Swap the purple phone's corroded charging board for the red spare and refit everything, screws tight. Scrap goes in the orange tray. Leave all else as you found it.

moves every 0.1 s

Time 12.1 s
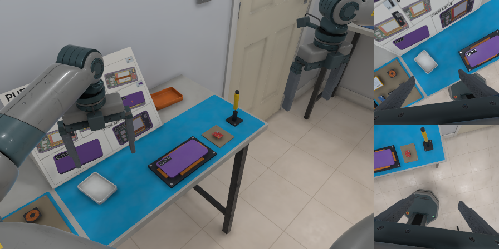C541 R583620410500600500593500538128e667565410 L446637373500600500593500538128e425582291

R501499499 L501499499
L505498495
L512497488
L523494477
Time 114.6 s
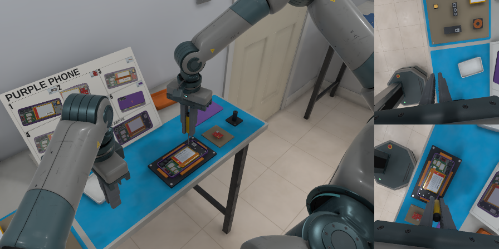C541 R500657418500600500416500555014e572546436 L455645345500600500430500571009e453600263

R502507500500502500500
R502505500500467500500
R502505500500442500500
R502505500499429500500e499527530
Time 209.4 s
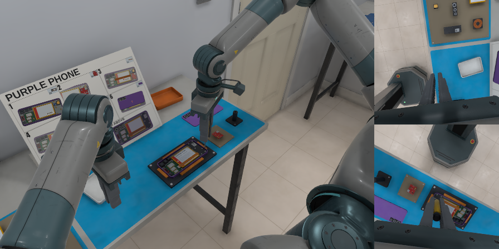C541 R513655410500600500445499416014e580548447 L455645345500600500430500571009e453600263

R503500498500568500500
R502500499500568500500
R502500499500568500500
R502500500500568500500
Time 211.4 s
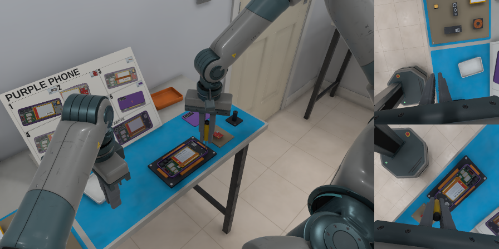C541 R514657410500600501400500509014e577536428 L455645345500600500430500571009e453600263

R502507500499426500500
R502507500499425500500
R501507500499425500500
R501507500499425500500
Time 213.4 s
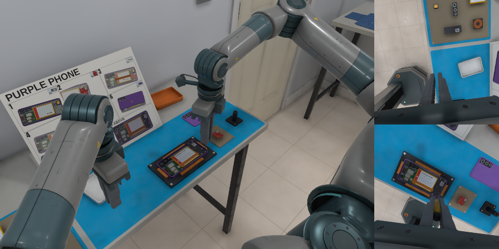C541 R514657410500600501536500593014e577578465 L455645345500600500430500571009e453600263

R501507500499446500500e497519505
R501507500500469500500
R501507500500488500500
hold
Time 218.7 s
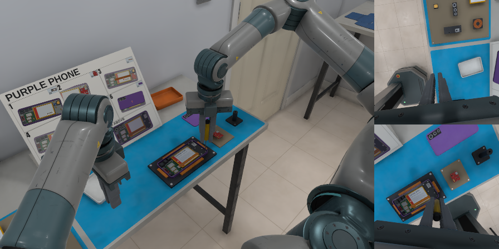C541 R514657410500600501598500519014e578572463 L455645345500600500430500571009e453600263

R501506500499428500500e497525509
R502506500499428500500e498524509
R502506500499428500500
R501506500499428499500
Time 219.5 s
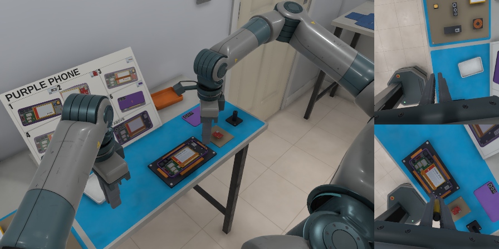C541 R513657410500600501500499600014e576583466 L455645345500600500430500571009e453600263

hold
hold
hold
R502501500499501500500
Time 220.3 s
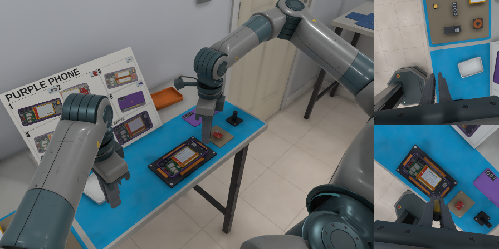C541 R513656410500600500534500594014e577580466 L455645345500600500430500571009e453600263

R501498500500568500500
R502499501500570500500
R502499501500572500500e502481493
R502499500500573500500
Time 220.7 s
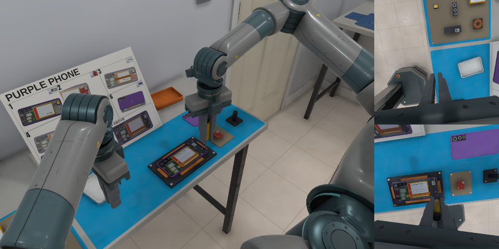C541 R514656410500600500593500536014e578574464 L455645345500600500430500571009e453600263

R501498500500574501500
R501499500500574501500e501479489
R501500500500573500500
R502499500500573500500
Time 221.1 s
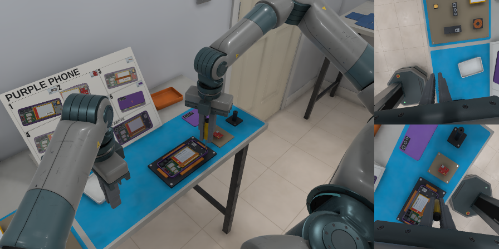C541 R514656410500600500587500450014e579566460 L455645345500600500430500571009e453600263

R502499500500573500500e501476485
R502499500500574500500
R501499500500574500500
R501499500500574500500e499474478
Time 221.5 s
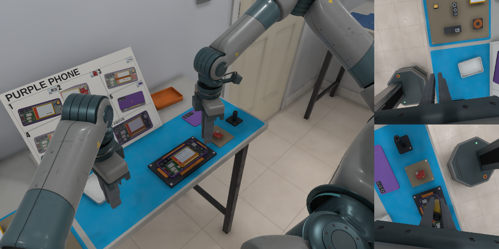C541 R514656410500600500515500401014e579558455 L455645345500600500430500571009e453600263

R501499500500573500500
R501499500501573500500
R502499500501573500500
R501499500501574500500
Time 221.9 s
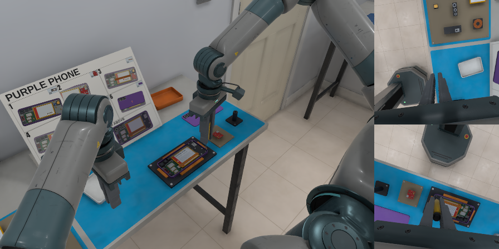C541 R514656410500600500433500426014e579548446 L455645345500600500430500571009e453600263

R501499500500574500500e497473465
R501499500500574500500
R501498500500573500500
R502499500501573500500
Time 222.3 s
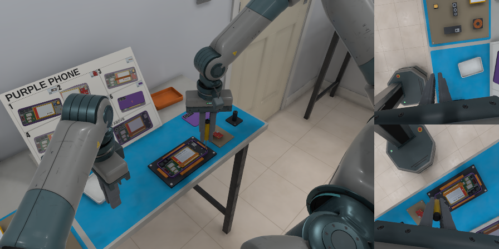C541 R514656410500600499400500506014e578538433 L455645345500600500430500571009e453600263

R501499500501572500500
R501502500501553500500
R501506500
R502507500500490500500
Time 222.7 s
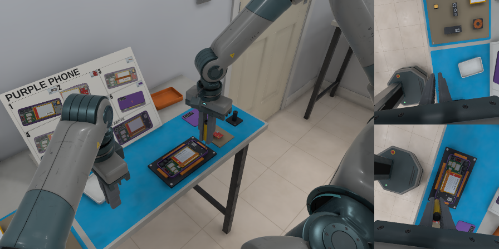C541 R513657409500600500419500559014e576533421 L455645344500600500430500571009e453600263

R502505501500458500500
R502505501499436500500
R502505501499427500500
R502505501499425500500
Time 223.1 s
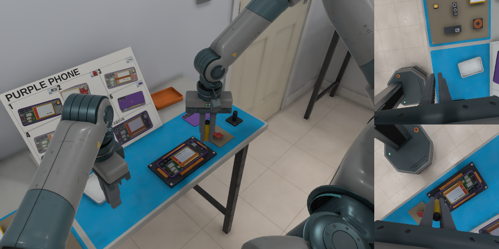C541 R514657409500600500400500491014e577537431 L455645345500600500430500571009e453600263

R501505501499425500500
R501505500499425500500
R501505500499425500500
R501505500499425501500
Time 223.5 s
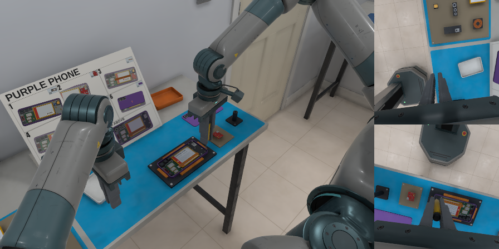C541 R514657410501600501445501417014e578547444 L455645345500600500430500571009e453600263

R501505500498424501500e499534531
R501505500498424500500
R501505500499424500500
R501505500499425500500
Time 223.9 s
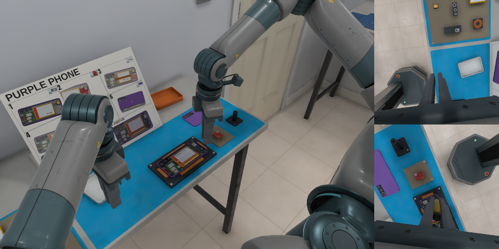C541 R514657410500600501531501405014e579557453 L455645345500600500430500571009e453600263

R501505500499425500500e498532521
R501505500498425500500e498531519
R501505500498425500500e497530517
R501505500499425500500e496530515
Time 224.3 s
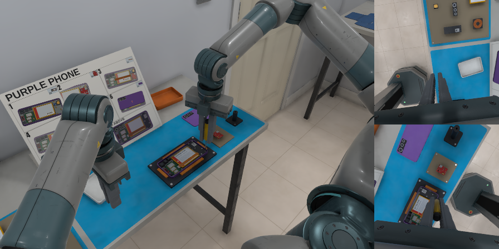C541 R514657410500600501593500464014e578565459 L455645345500600500430500571009e453600263

R501505500499425500500e496530514
R501505500499426500500e496529512
R501505500499427499500e496527510
R501505499499428499500e496526509
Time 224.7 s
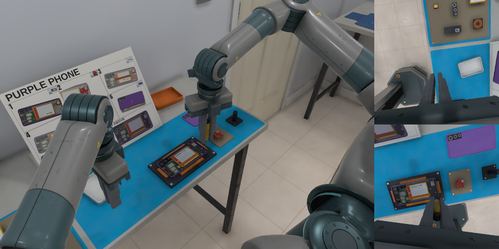C541 R513657410500600501587500549014e578573463 L455645345500600500430500571009e453600263

R501505499499428500500e496526508
R502505499499428500500e497525508
R502505500499428500500e498524508
R502505500499441500500e498521506
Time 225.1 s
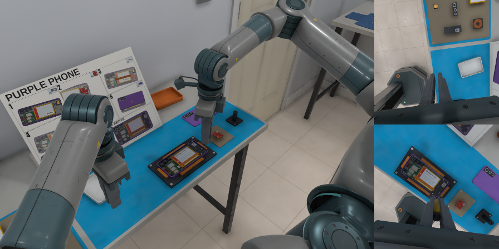C541 R513657410499600501520499598014e577579465 L455645345500600500430500571009e453600263

R502505500499464499500
hold
hold
R502505500499498500500
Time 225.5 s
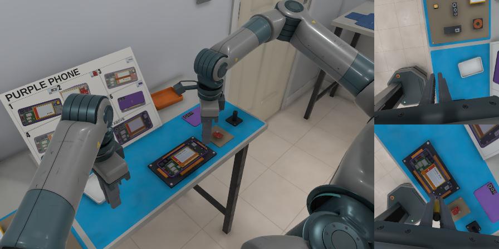C541 R513657410500600501500499600014e577582466 L455645345500600500430500571009e453600263

hold
hold
hold
R502501500500500499500
R502497500500505499500
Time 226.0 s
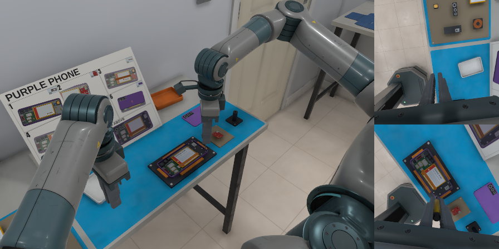C541 R513657410500600500499500600014e577582466 L455645345500600500430500571009e453600263

R502496500500525500500
R501496500500547500500e502487497
R501497501500563501500e503483496
R501498500500568500500
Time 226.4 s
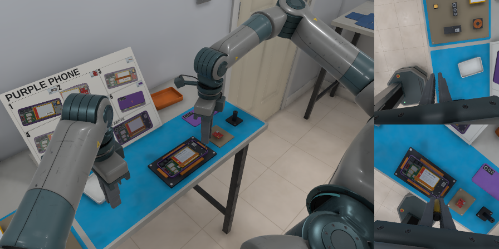C541 R514656410500600500543500590014e577578465 L455645345500600500430500571009e453600263

R501499500500570500500
R501499500500572500500e502482493
R502499501500573501500
R502499501500574501500e503478491
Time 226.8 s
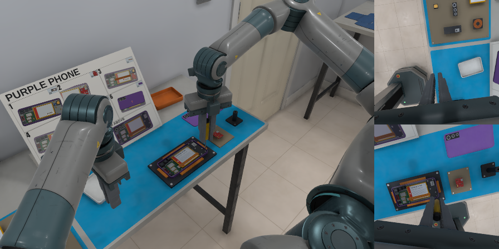C541 R513656410500600500597500526014e578571462 L455645345500600500430500571009e453600263

R502499500500574501500
R501499500500574500500e501477487
R501499499500573500500
R501499500500573500500
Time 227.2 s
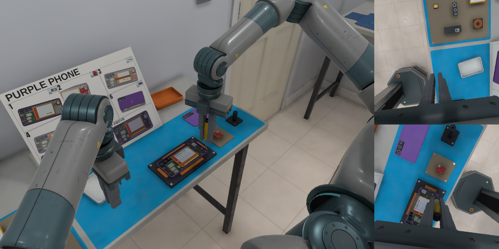C541 R514656410500600500581500441014e579563458 L455645345500600500430500571009e453600263

R502499500500573501500e501475484
R502499500500574501500
R502499500500574501500
R501499500500574500500e499474476
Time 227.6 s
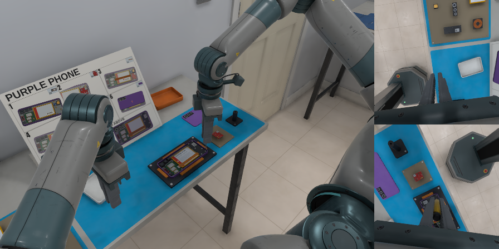C541 R514656410500600500504500400014e579554452 L455645345500600500430500571009e453600263

R501499500500573500500
R501499500500573500500
R501499500500573500500e497473467
R502499500500574500500
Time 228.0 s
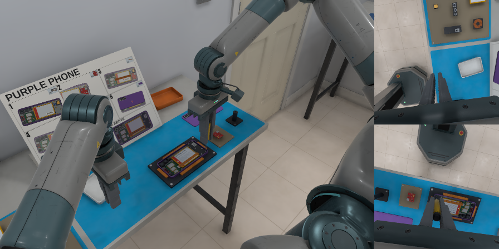C541 R514656410500600499425500434014e579544442 L455645345500600500430500571009e453600263

R501499500500574500500
R501499500500574500500
R501499500500573500500
R501499501500572500500
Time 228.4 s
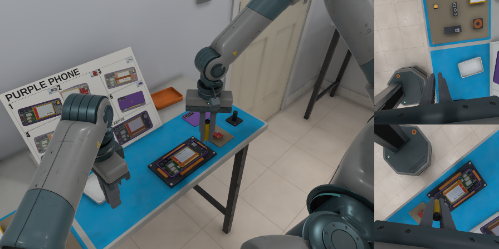C541 R514656410500600499402500517014e578535428 L455645345500600500430500571009e453600263

R501502500501553500500
R501506500
R502506500500490500500
R502506500500457500500e500521538
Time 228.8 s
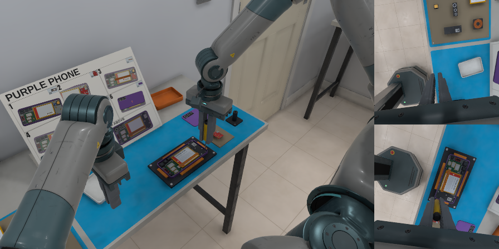C541 R513657409500600500417500556014e576532420 L455645344500600500430500571009e453600263

R502505501500436500500e502529553
R502505501499427499500e502534555
R502505501499425499500
R501505501499425500500
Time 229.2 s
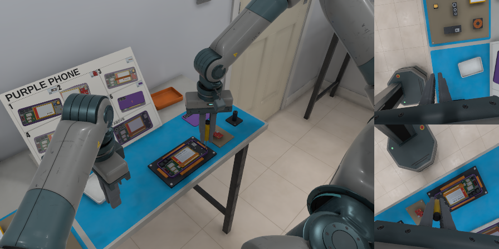C541 R514657409500600501402501480014e578541436 L455645345500600500430500571009e453600263

R501505500499425500500
R501505500499425500500
R501505500499425500500e498534533
R501505500498424500500e499533530
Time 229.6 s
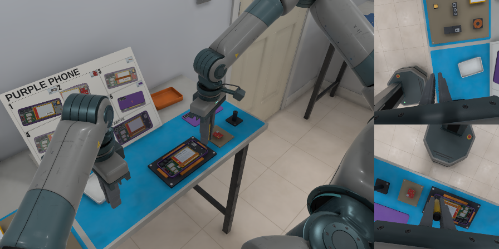C541 R514657410500600501454501411014e578551448 L455645345500600500430500571009e453600263

R501505500498424500500
R501505500499425500500
R501505500499425500500
R501505500499425500500e498532520
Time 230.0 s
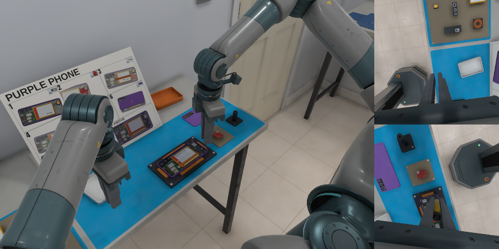C541 R514657410500600501541501409014e578560456 L455645345500600500430500571009e453600263

R501506500498424500500e498531518
R501506500498424500500e498529516
R501506500499425500500
R501506500499425500500
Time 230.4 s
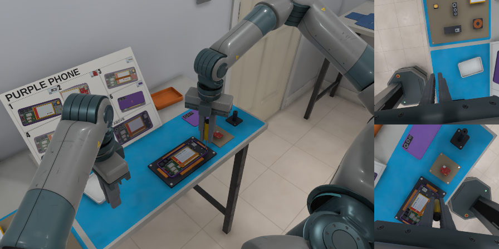C541 R514657410500600501597500475014e578568461 L455645345500600500430500571009e453600263

R501506500499426500500
R501506500499427500500e497527511
R501506500499428499500e497524509
R501506500499428499500e497523508
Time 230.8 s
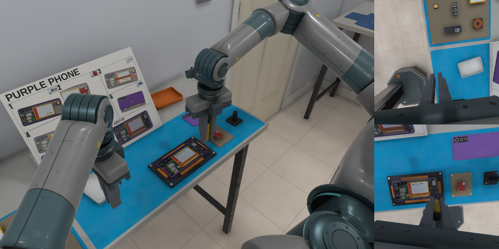C541 R514657410500600501581500558014e577576464 L455645345500600500430500571009e453600263

R501506500499428499500e497524507
R501506500499428500500e497524507
R502506500499441500500
R502506500499464500500
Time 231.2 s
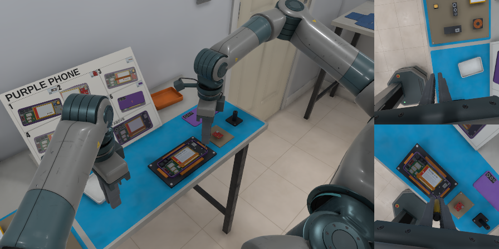C541 R513657410500600501512499599014e577581466 L455645345500600500430500571009e453600263

hold
hold
hold
hold
R502501500
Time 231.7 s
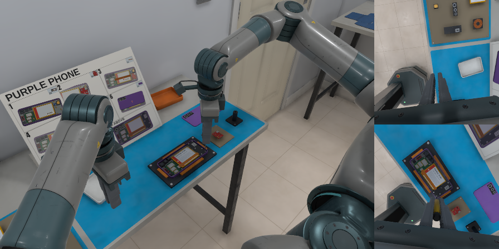C541 R513657410500600501499499600014e577582466 L455645345500600500430500571009e453600263

R502497500499505500500
R502496500499524500500
R501496500500547500500e502489497
R501497500500563500500e501483494
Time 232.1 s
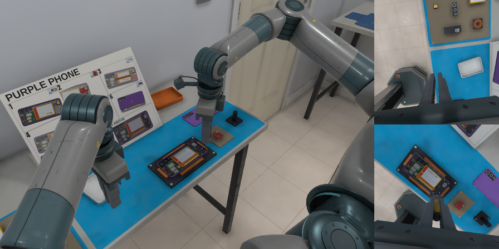C541 R514656410500600500534500594014e577581466 L455645345500600500430500571009e453600263

R501498500500569500500
R501499500500571500500
R501499501500572500500e502482493
R502499501500573500500
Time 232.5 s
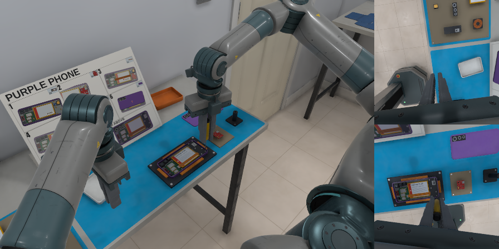C541 R513656410501600500593500536014e578574464 L455645345500600500430500571009e453600263

R502498501500573501500
R502499500500573501500e502479490
R501500500500573501500
R501499499500574500500
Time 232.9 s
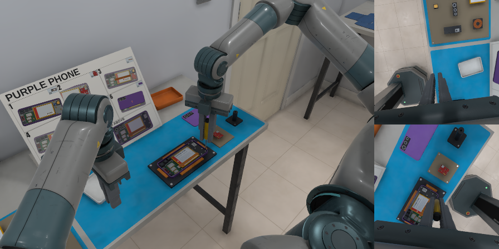C541 R514656410500600500587500450014e579566460 L455645345500600500430500571009e453600263

R501499500500574500500e500477485
R502499500500574500500
R502499500500573500500
R502499500500573500500e500474479
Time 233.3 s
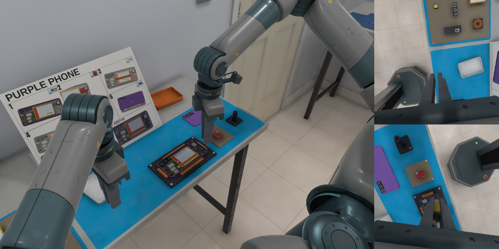C541 R514656410500600500516500401014e579558455 L455645345500600500430500571009e453600263

R501499500500573500500
R501499500500574501500
R501499500501574500500
R502499500501574500500e497472468
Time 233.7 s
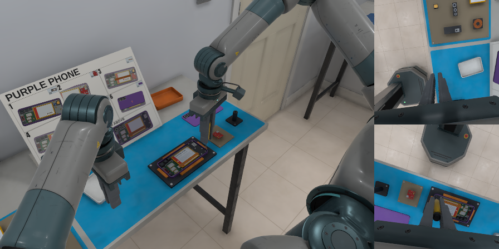C541 R514656410500600500433500426014e580548446 L455645345500600500430500571009e453600263

R501499500500573500500
R501499500500573500500
R501499500500573500500
R502499500500574500500
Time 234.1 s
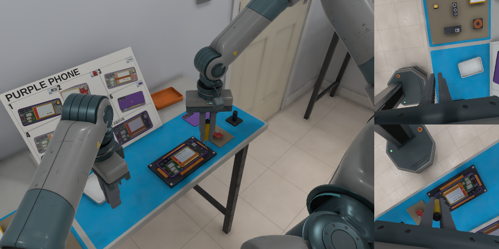C541 R514656410500600500400500506014e579538434 L455645345500600500430500571009e453600263

R502499500500572500500
R501502500500553500500
R501506501
R501506501500490500500
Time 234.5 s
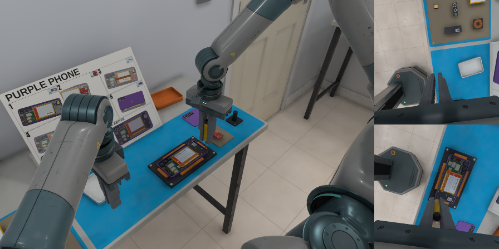C541 R514657409500600499419500559014e577533423 L455645344500600500430500571009e453600263

R501505501500458500500
R501505501500436500500
R501505501500427500500
R501505500500425501500
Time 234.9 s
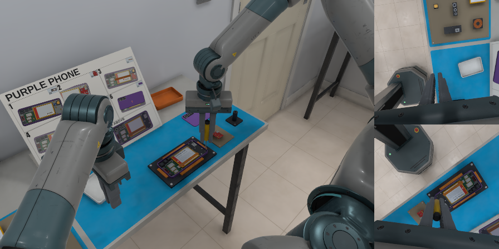C541 R514657409501600500400501491014e578538433 L455645345500600500430500571009e453600263

R501505500499425501500
R501505500499425501500e500531538
R501505500499425500500e499533535
R501505500499424500500e499533532
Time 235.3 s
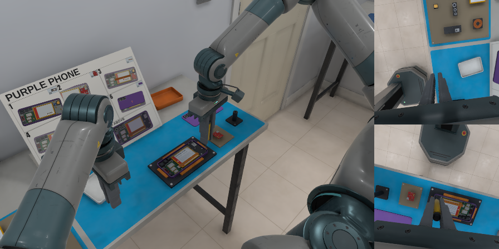C541 R514657410500600501445501417014e578547445 L455645345500600500430500571009e453600263

R501505500499424500500e499535531
R501505500498425500500e499535529
R501505500498425500500e498534526
R501505500499425500500e498533524
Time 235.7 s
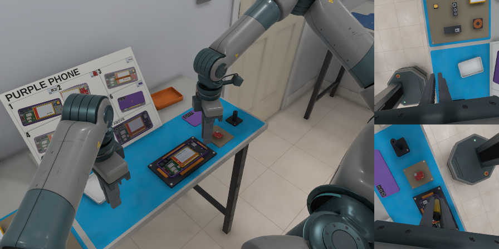C541 R514657410500600501531501405014e579557453 L455645345500600500430500571009e453600263

R501505500499425500500e497533521
R501505500499425500500e498532520
R501505500498425500500e498531518
R501505500498424500500e498530516
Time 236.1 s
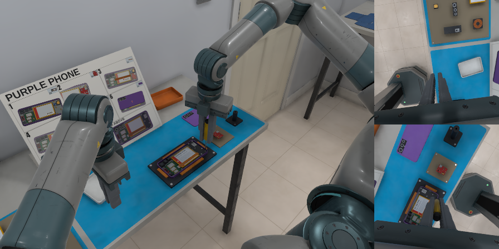C541 R514657410500600501593500464014e578566459 L455645345500600500430500571009e453600263

R501505500499424500500e497530514
R501505499499426500500e497529512
R501505499499427500500e496527510
R502505500499428499500e497526510
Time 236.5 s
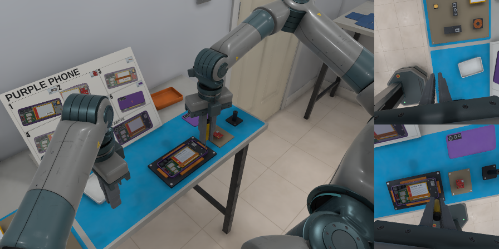C541 R513657410500600501587500549014e578573463 L455645345500600500430500571009e453600263

R502505500499428499500e497525509
R502505500499428500500e497525508
R502505500499428500500e497524507
R502505500499441500500
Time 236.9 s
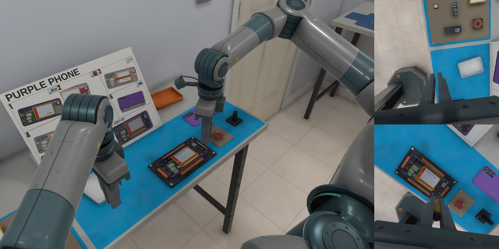C541 R513657410499600500520500598014e577580466 L455645345500600500430500571009e453600263

R502505500500464499500
hold
hold
hold
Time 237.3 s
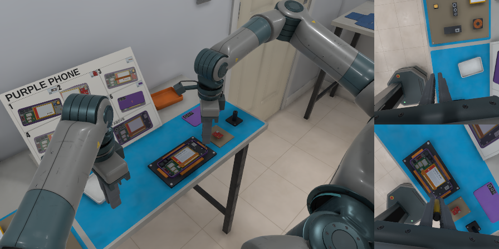C541 R513657410500600501499499600014e577582466 L455645345500600500430500571009e453600263

R502505500499499500500
R502503500499500500500
R502498500
R502496500499514499500
